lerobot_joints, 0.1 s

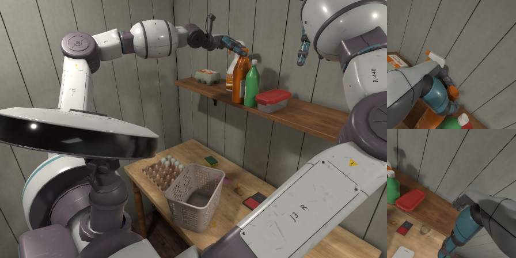R joints 137 18 -72 65 78 -102 45, 764 -27 1633, 0 0 -100, 100 0 0, 119, tips 21 -14 152, 30 130 154, 6 130 155. L joints -10 135 30 84 115 -24 89, 867 352 1596, 57 -69 -45, -77 -64 1, 38, tips 21 -27 153, 30 -86 154, 6 -85 155. Torso joints 529. Camera -15 -409 1781, 54 71 -45, 79 -62 -3
{"right_j1.pos": 136.5, "right_j2.pos": 18.0, "right_j3.pos": -72.4, "right_j4.pos": 64.6, "right_j5.pos": 77.9, "right_j6.pos": -101.5, "right_j7.pos": 44.5, "right_grip.pos": 100, "right_thumb_x.pos": 21.3, "right_thumb_y.pos": -13.5, "right_thumb_z.pos": 151.9, "right_index_x.pos": 30.0, "right_index_y.pos": 129.5, "right_index_z.pos": 153.6, "right_middle_x.pos": 5.7, "right_middle_y.pos": 130.2, "right_middle_z.pos": 154.5, "left_j1.pos": -9.7, "left_j2.pos": 135.4, "left_j3.pos": 30.3, "left_j4.pos": 83.8, "left_j5.pos": 115.4, "left_j6.pos": -23.6, "left_j7.pos": 89.3, "left_grip.pos": 32, "left_thumb_x.pos": 21.4, "left_thumb_y.pos": -27.2, "left_thumb_z.pos": 153.4, "left_index_x.pos": 29.6, "left_index_y.pos": -86.4, "left_index_z.pos": 154.4, "left_middle_x.pos": 6.1, "left_middle_y.pos": -84.9, "left_middle_z.pos": 154.8, "t1.pos": 528.5}

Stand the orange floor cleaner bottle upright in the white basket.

{"right_j1.pos": 136.5, "right_j2.pos": 18.0, "right_j3.pos": -72.4, "right_j4.pos": 64.6, "right_j5.pos": 77.9, "right_j6.pos": -101.5, "right_j7.pos": 44.5, "right_grip.pos": 100, "right_thumb_x.pos": 21.2, "right_thumb_y.pos": -13.5, "right_thumb_z.pos": 151.9, "right_index_x.pos": 30.0, "right_index_y.pos": 129.5, "right_index_z.pos": 153.6, "right_middle_x.pos": 5.7, "right_middle_y.pos": 130.2, "right_middle_z.pos": 154.5, "left_j1.pos": -9.6, "left_j2.pos": 135.4, "left_j3.pos": 30.3, "left_j4.pos": 83.9, "left_j5.pos": 115.4, "left_j6.pos": -23.6, "left_j7.pos": 89.3, "left_grip.pos": 26, "left_thumb_x.pos": 21.4, "left_thumb_y.pos": -32.2, "left_thumb_z.pos": 153.4, "left_index_x.pos": 29.6, "left_index_y.pos": -82.4, "left_index_z.pos": 154.4, "left_middle_x.pos": 6.1, "left_middle_y.pos": -84.9, "left_middle_z.pos": 153.8, "t1.pos": 528.5}
